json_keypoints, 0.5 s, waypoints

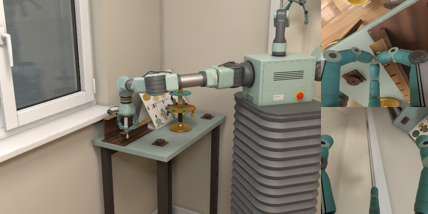R 206 -159 616, 42 0 -91, 65 70 30, 142, tips 0 -82 147, 71 41 147, -71 41 147. L 272 674 73, 0 0 -100, 71 71 0, 10, tips 0 13 132, 11 -6 132, -11 -6 132. Base. Camera -1546 959 729, 93 -24 -28, -25 -97 -2
{"right": {"points": [156.0, -159.0, 724.6, 153.5, -215.9, 591.4, 259.1, -102.8, 639.8], "thumb": [0.0, -81.8, 146.7], "index": [70.7, 40.8, 146.7], "middle": [-70.7, 40.8, 146.7]}, "left": {"points": [271.1, 673.9, 193.2, 282.2, 684.2, 73.2, 260.9, 663.1, 73.2], "thumb": [0.0, 13.5, 131.6], "index": [11.1, -6.1, 131.7], "middle": [-11.2, -6.2, 131.7]}, "base": [0.0, 0.0, 0.000]}

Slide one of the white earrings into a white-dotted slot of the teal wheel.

{"right": {"points": [155.8, -159.5, 724.6, 153.3, -216.2, 591.4, 258.9, -103.2, 639.9]}, "left": {"points": [330.2, 587.8, 238.4, 332.2, 592.9, 118.1, 317.7, 579.2, 118.9], "thumb": [0.0, 8.6, 128.8], "index": [3.4, -2.1, 126.7], "middle": [-3.8, -2.1, 126.9]}}
